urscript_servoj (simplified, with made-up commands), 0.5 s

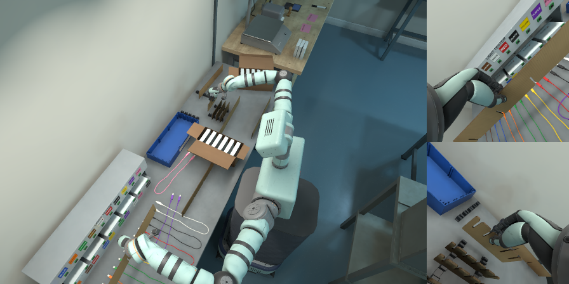R joints 46 105 -52 106 87 -45 53, 493 -483 128, 5 -1 -100, 99 -16 5, 0, tips 13 34 105, 20 45 105, 5 46 105. L joints 63 101 -47 91 120 -69 23, 515 482 243, 0 0 -100, -99 10 0, 0, tips 13 -33 104, 20 -45 106, 5 -44 106. Torso joints 237. Base. Camera 156 661 1348, 15 -56 -81, -95 -31 3
right: servoj([0.8098, 1.8322, -0.9040, 1.8487, 1.5171, -0.7828, 0.9228])
right: rq_move(255)
right: set_thumb([0.013, 0.034, 0.105])
right: set_index([0.020, 0.045, 0.105])
right: set_middle([0.005, 0.046, 0.105])
left: servoj([1.1015, 1.7714, -0.8288, 1.5850, 2.0989, -1.2083, 0.4056])
left: rq_move(255)
left: set_thumb([0.013, -0.033, 0.104])
left: set_index([0.020, -0.045, 0.106])
left: set_middle([0.005, -0.044, 0.106])
set_torso([0.237])
set_base([0.000, 0.000, 0.0000])

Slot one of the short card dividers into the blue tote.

right: servoj([0.8373, 1.7326, -0.8652, 1.7264, 1.8511, -0.7605, 0.3262])
right: set_thumb([0.014, 0.044, 0.102])
right: set_index([0.019, 0.041, 0.103])
right: set_middle([0.005, 0.041, 0.103])
left: rq_move(254)
left: set_thumb([0.012, -0.041, 0.101])
left: set_index([0.019, -0.042, 0.104])
left: set_middle([0.005, -0.040, 0.103])
